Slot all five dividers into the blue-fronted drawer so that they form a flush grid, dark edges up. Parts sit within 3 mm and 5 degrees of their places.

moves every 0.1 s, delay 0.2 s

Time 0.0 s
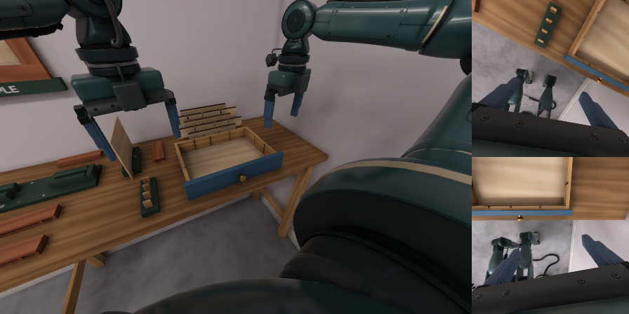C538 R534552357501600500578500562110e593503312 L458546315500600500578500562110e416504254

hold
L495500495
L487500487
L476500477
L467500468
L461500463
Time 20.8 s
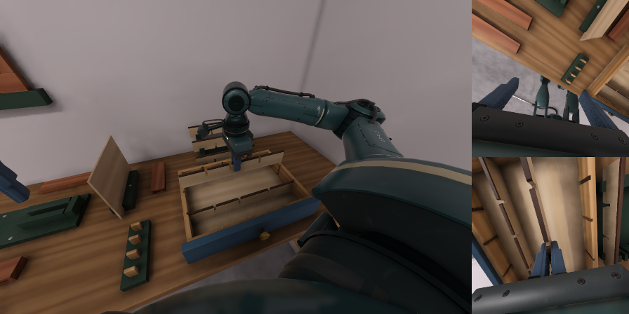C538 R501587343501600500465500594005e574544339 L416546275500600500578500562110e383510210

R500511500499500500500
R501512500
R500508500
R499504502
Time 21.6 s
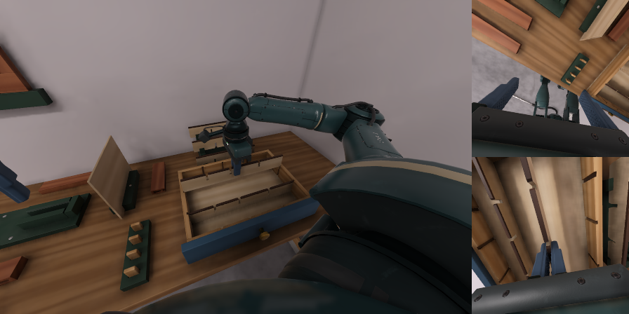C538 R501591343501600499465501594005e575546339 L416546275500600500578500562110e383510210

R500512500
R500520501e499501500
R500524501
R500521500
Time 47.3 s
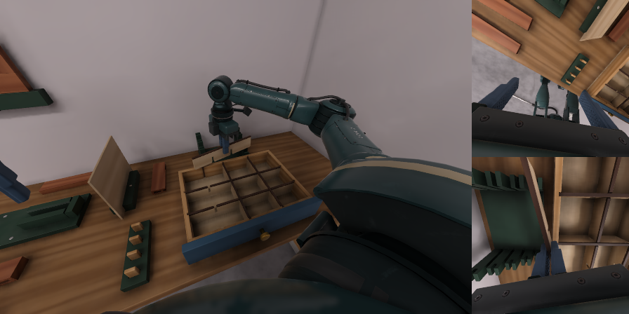C538 R490587365501600501564500423005e561545344 L416547275500600500578500562110e383510210

R489495454499448500500
R489495454499449500500
R489497453500453500500
R490499455500461500500
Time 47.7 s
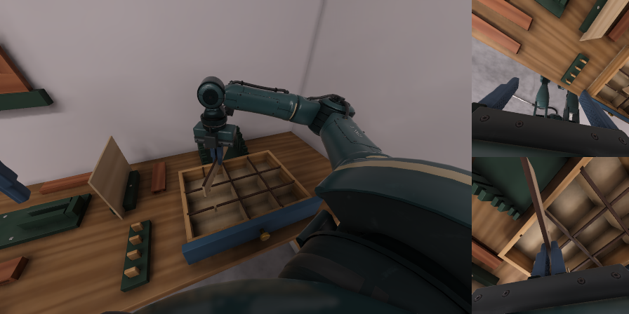C538 R485584343500600500600500497005e559544345 L416547275500600500578500562110e383511210

R493505466499476500500
R496510480499490499500
R498509491
R499503497500500500500
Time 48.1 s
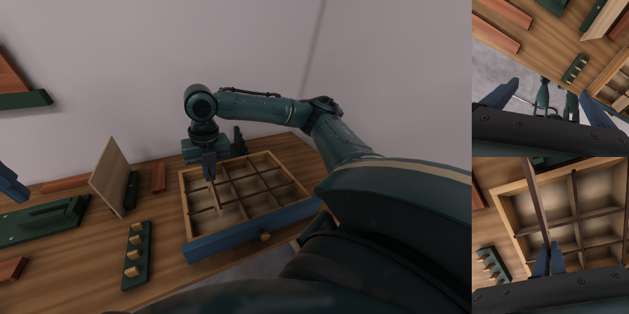C538 R482586328500600500594500535005e553545346 L416547275500600500578500562110e383511210

hold
hold
R500504501
R500508501
R500508500
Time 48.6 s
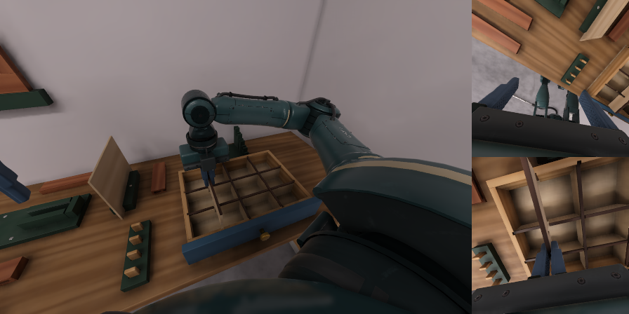C538 R481587328500600500594500535005e553545346 L416547275500600500578500562110e383511210

R500507500
R500506500
R500507500
R500511500
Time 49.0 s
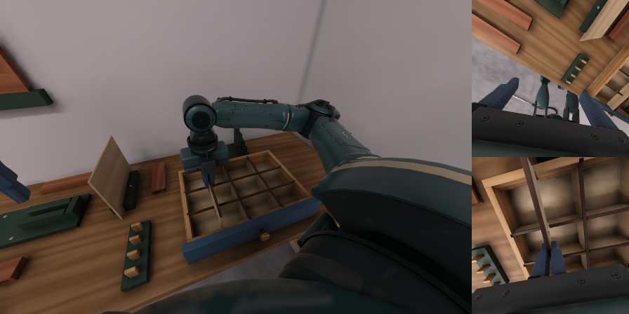C538 R481590328500600500594500535005e553547346 L416547275500600500578500562110e383511210

R500515500
R501519500e503505499
R500521500e503506499
R500520500e502507499
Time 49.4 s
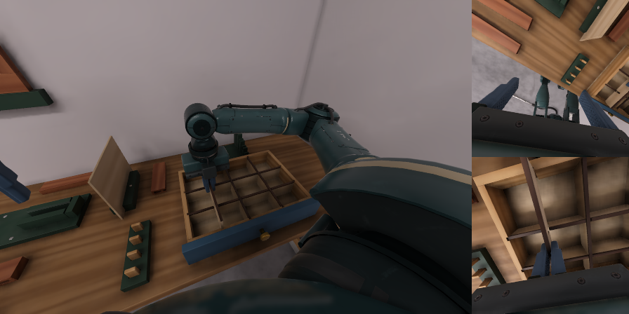C538 R481595328500600500594500535005e554549345 L416547275500600500578500562110e383511210

R500516500e501507499
R500511500e503504500
R500506500
R500503500
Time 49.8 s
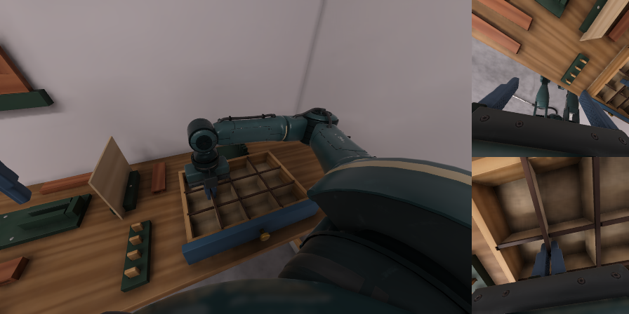C538 R482604328500600500594500535005e555552345 L416547275500600500578500562110e383511210

hold
hold
hold
R500501500500500501511
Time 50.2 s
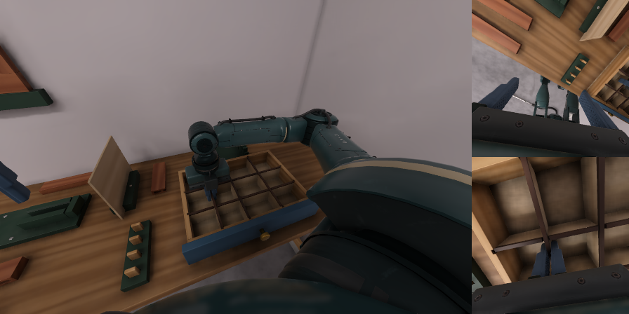C538 R481604328500600499594500535005e555552345 L416547275500600500578500562110e383510210

hold
hold
hold
hold
hold
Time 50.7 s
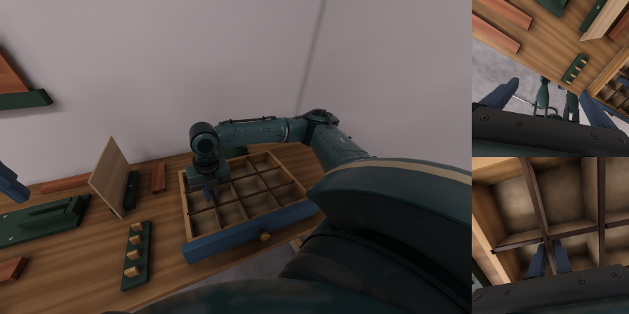C538 R481605328500600499594501535016e555552345 L416547275500600500578500562110e383510210

hold
R500488500
R500474500500500500534
R500459500
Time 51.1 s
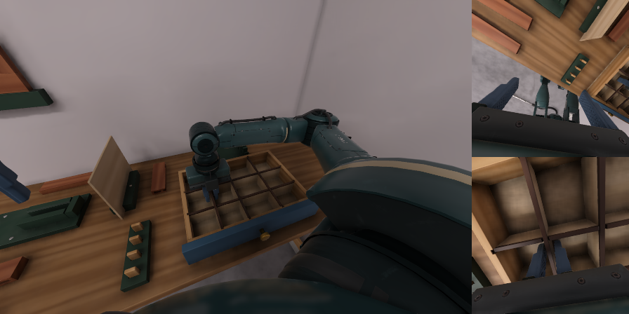C538 R482604328500600499594501535016e555551345 L416547275500600500578500562110e383510210

R500450500
R500445500
R500446500e493470501 Le500500500
R500457500e496467499
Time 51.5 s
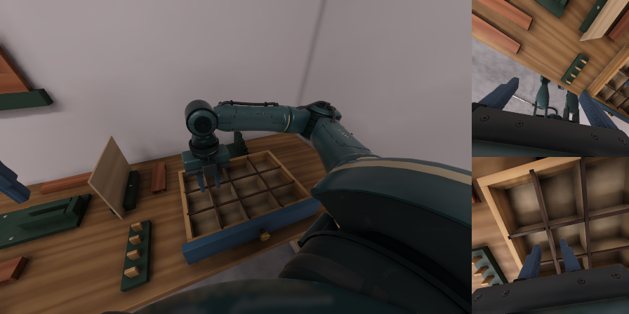C538 R481586328499600499594501535043e553544346 L416547275500600500578500562110e383511210

R500470499e498472498
R500485500
R500494500
R500500500
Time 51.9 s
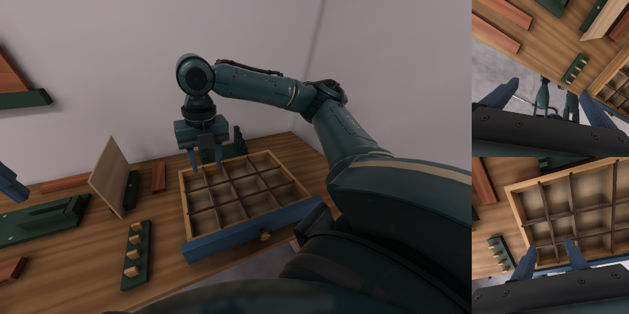C538 R481569328499600499594501535050e552533345 L416546275500600500578500562110e383510210

hold
hold
hold
hold
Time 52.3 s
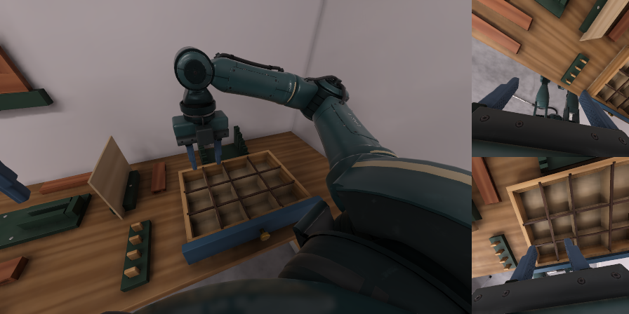C538 R481569328500600499594501535050e552533345 L416547275500600500578500562110e383510210

hold
hold
hold
hold
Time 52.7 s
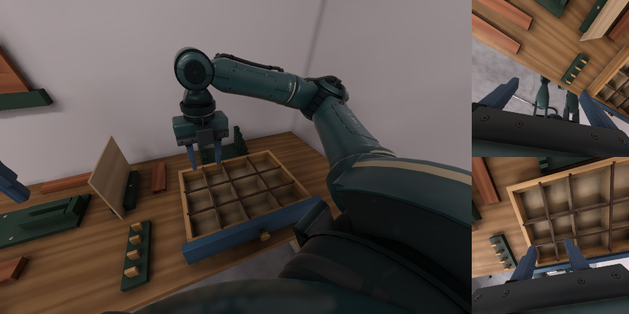C538 R481569328499600499594501535050e552533345 L416547275500600500578500562110e383510210

done
